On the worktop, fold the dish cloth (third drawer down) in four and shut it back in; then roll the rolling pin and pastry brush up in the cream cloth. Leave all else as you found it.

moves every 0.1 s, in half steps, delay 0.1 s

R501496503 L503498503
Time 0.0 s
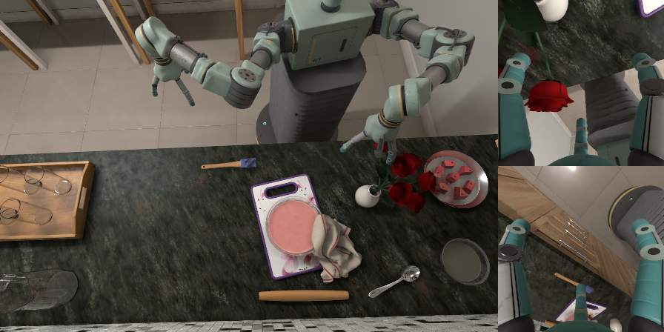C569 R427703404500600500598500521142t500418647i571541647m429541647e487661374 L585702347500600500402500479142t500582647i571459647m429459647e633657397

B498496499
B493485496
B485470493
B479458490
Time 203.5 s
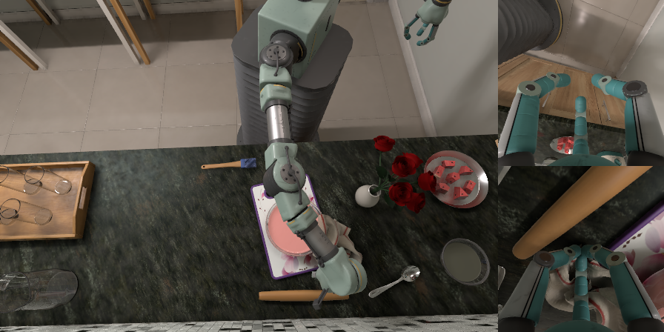C569 R550742248501600498460502592001t500492647i507504647m492505647e513671309 L647704456500600500566500575035t500526647i522487646m478487646e650659526

Rt500507499i494497499m501499499
Rt500507496i493496496m506496496
Rt500518490i481489486m520488487
Rt500526483i471483475m530482477
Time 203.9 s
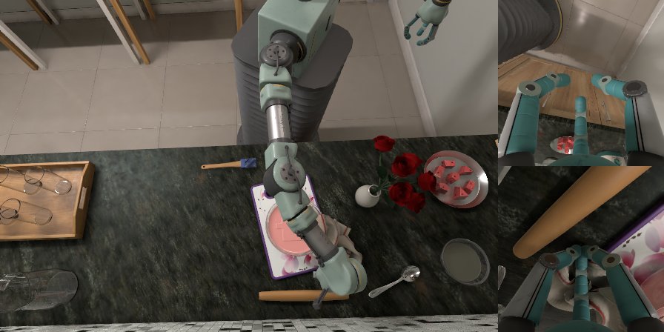C569 R550741248501600498460502592000t500494649i505504648m492505647e513671309 L647704457500600500566500575035t500526647i522487646m478487646e650659526

R499502504t500528481i468480470m532482473
hold
hold
R499494504
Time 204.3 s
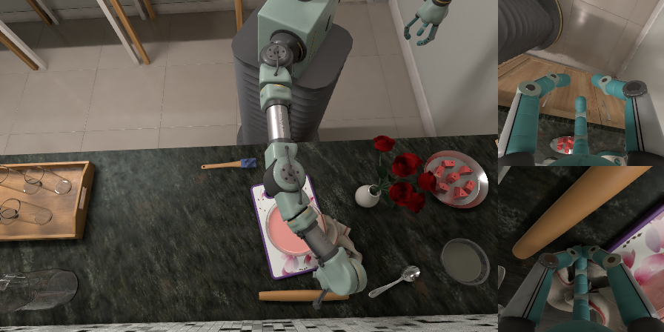C569 R550742248501600498460502592000t500495648i504504648m494503647e513671309 L647704457500600500566500575035t500526647i522487646m478487646e650659526

R499486504
R499468504
R499448504
R500426506
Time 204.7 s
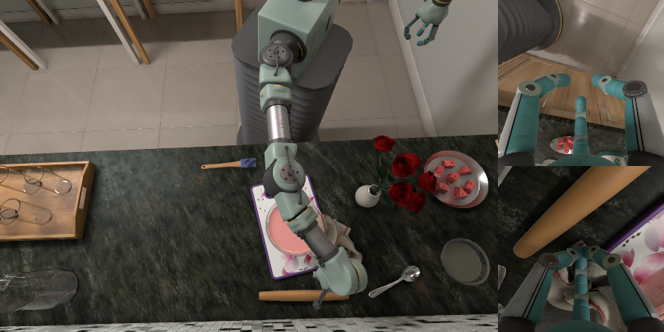C569 R550741248500600498460502592000t500495648i504504648m494503647e513671309 L647704456500600500566500575035t500526647i522487646m478487646e650659526

R501412509498500499500
R501400513496502499500
R502392516493502495500
R502382518490504492500
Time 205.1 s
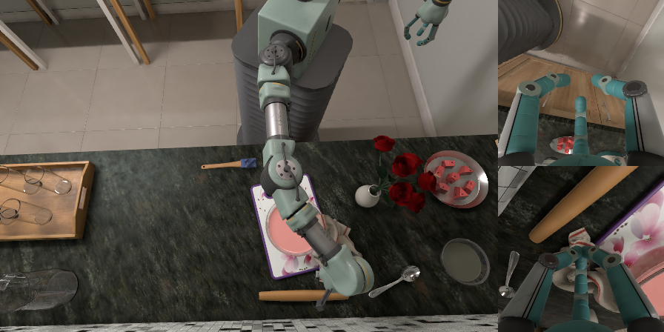C569 R550727249501600497460503592000t500495648i504504648m494503647e509663309 L647704456500600500566500575035t500526647i522487646m478487646e650659526

R500374522485506490500t500513492i484489488m517490490
R501368524483508489500
R502364527482508486500t500510494i487492491m513492492
R503364529482508486500t500508495i490494493m510495494
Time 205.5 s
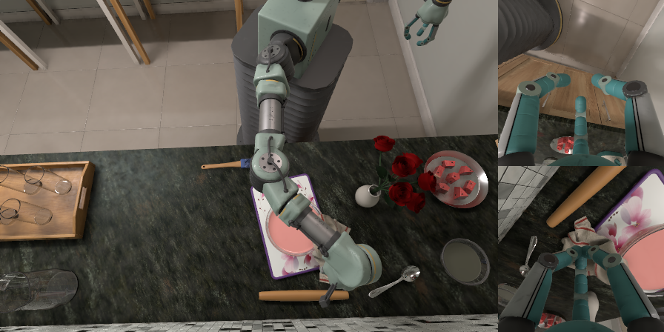C569 R551710251505599491463511592000t500494648i505504648m494503647e502658310 L647704456500600500566500575035t500526647i522487646m478487646e650659526

R503364529480506486500t500505497i494496496m506497497
R502364529480508486500t500504498i496497497m504499498
R502364527480508486500t500505497m505498497
R500362528481508482500i495496496
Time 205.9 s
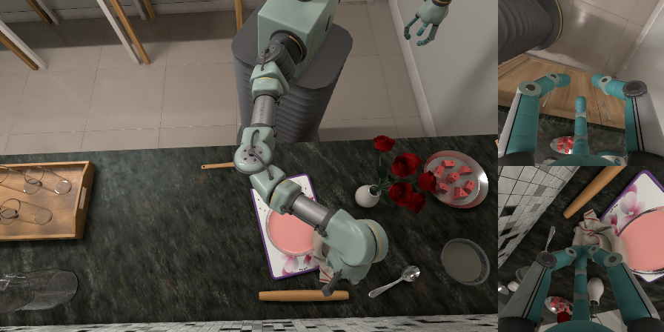C569 R551690254513597480468523592000t500493648i506504648m493503647e494652312 L647704456500600500566500575035t500526647i522487646m478487646e650659526

R497364529481506477500i494496496
R493364529481506471500
R490366530481506467500
R487366532481506462500
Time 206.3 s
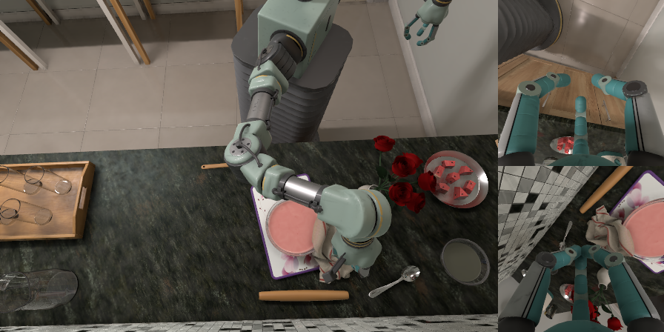C569 R552669258522593469475536590000t500493647i506504647m493503647e490648314 L647704456500600500566500575035t500526647i522487646m478487646e650659526

R485366533482506458500
R485366533480506458500
R485366533481504456500t500505497
R484368535482504458500m505498497e478486513
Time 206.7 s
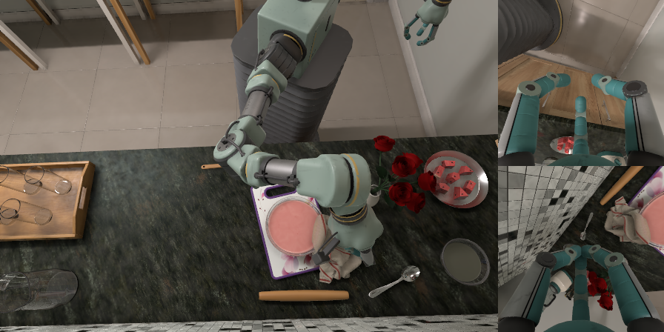C569 R550648262540582460487549586000t500493647i506504647m493503647e484647316 L647704456500600500566500575035t500526647i522487646m478487646e650659525

R483372538485504457500e478486513
R479382548487504458500
R474396561491504458500i495496497
R470416576497504460500
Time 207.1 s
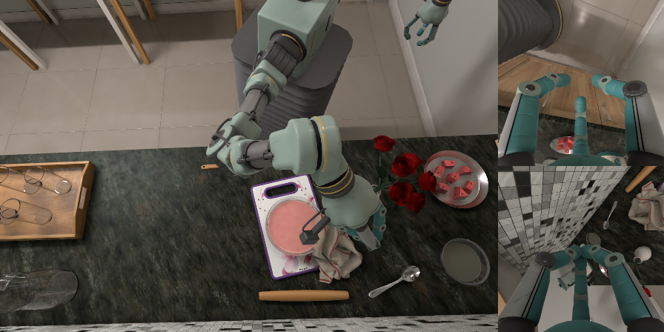C569 R548628267556567452501558582000t500493647i506504647m493504647e481645318 L647704456500600500566500575035t500526647i522487646m478487646e650659525

R464432591500504461500e478526502
R463448599503502465500t500504498e481532499
R465462604506502468500e480530501
R471476607508502475500e482526502
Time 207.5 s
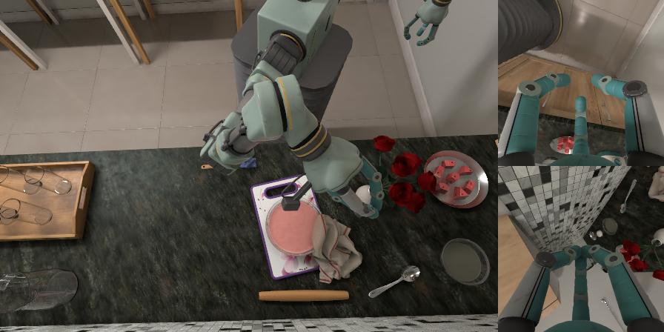C569 R544616279568553450515557581000t500493647i506504647m493504647e476648319 L647704456500600500566500575035t500526647i522487646m478487646e650659525

R474486608508500480500e484520502
R479496608507500483500
R480500604506500485500
R483502597504500489500
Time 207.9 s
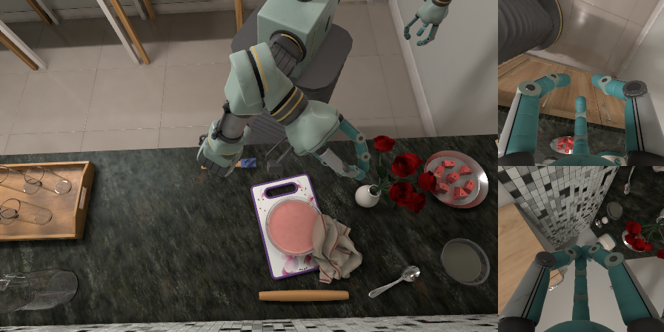C569 R540613295574546451523551583000t500492647i506504647m493504647e474652319 L647704456500600500566500575035t500526647i522487646m478487646e650659525

R485502587504500491500
R488500568505498493500
R492500548504498495500
R495500528
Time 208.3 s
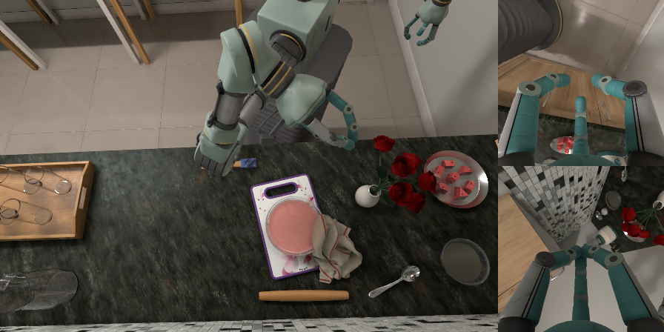C569 R538614309576543451526548584000t500492647i506504647m493504647e472653320 L647704456500600500566500575035t500526647i522487646m478487646e650659525

hold
R497498507
Rm504498498
Ri496497497
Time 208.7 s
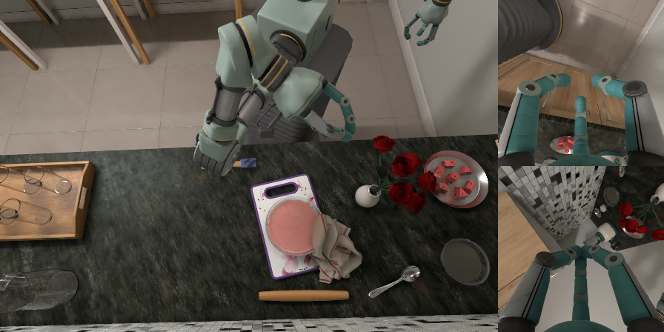C569 R537614312577542453526547584000t500492647i506504647m493504647e472653320 L647704456500600500566500575035t500526647i522487646m478487646e650659525

hold
hold
hold
R501504496499500504500t500502498i497498498m502499498
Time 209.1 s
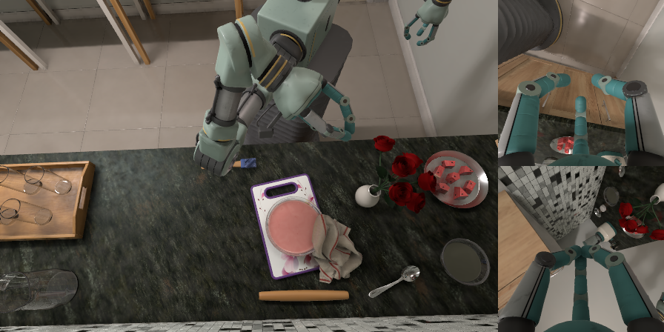C569 R537614312577542453526547584000t500492647i506504647m493503647e472653320 L647704456500600500566500575035t500526647i522487646m478487646e650659525

R504516484501500509500t500493499i506502499m494504499
R510538463501498520500t500484500i515508500m486509501
R515558441502498529500t500482500i517509500m484510501
R521582420503496540500
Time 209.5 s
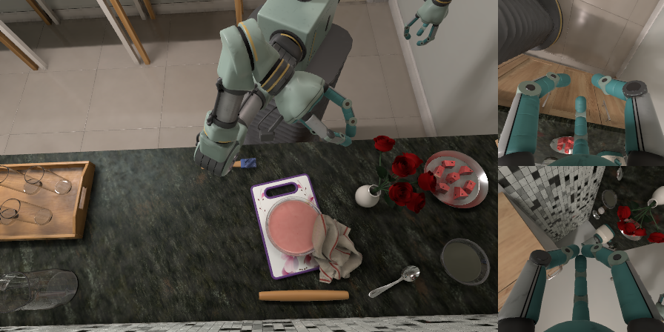C569 R538617310576545453524548585011t500486646i511506646m488507646e472654320 L647704456500600500566500575035t500526647i522487646m478487646e650659525

R523598404504494549500i506504500
R527610394505494553500t500499500i502501500m498501500
R528614391503494557500
R528616391503494557500t500501500i499500500m501500500
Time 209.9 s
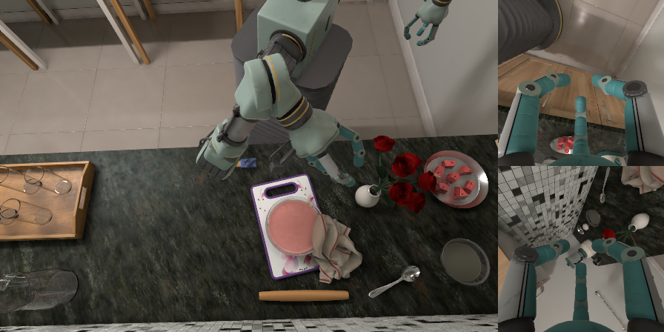C569 R542634294562565457508550586037t500473647i523513647m477514647e473657318 L647704456500600500566500575035t500526647i522487646m478487646e650659525

R528616393504494555500
R525620400505492552500m501499500
R521626409509492547500t500501500m501499500
R518632423514490540500
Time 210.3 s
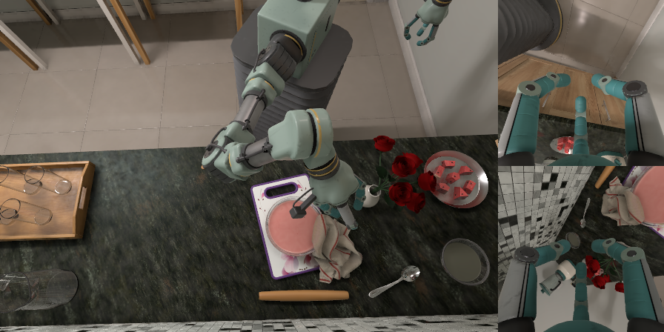C569 R545650279544580460492548587036t500474647i522513647m477513647e477657317 L647704456500600500566500575035t500526647i522487646m478487646e650659525

R513636434516490534500
R510640442520490532500
R510642448521490528500
R509642450523490529500
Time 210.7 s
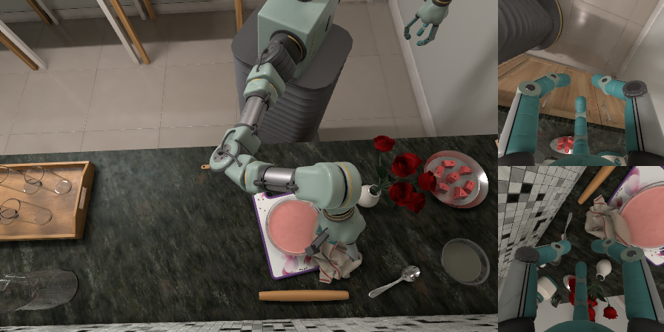C569 R548672267528591469478537590035t500475646i522513647m478513647e481658315 L647704456500600500566500575035t500526647i522487646m478487646e650659525

R510644452524488527500
R508644452524488527500
R508642452522490526500
R507630455518490524500
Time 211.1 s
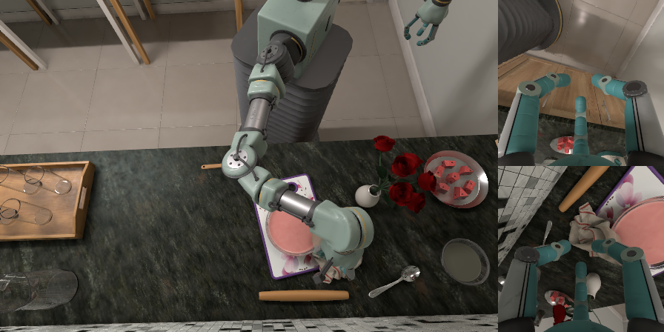C569 R549695259515597483468521592035t500475646i522513646m478513647e489660312 L647704456500600500566500575035t500526647i522487646m478487646e650659525

R507614462517492522500
R505586472513494516500
R503558482509496510500
R501532492504498506500
